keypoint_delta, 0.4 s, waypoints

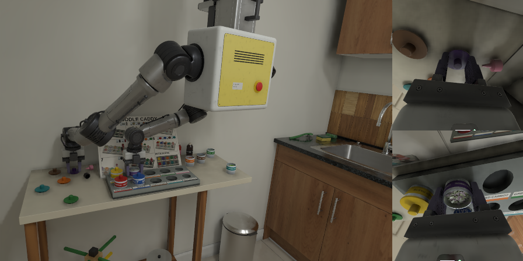R -257 491 1093, 1 100 0, 88 -1 47, 51. L -556 516 1129, 0 100 0, 88 0 47, 36. Base. Camera 537, 2 24 97, 100 -8 0

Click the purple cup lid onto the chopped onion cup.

R500502500490501496510500506 L500501501475500488524500514 B500500500
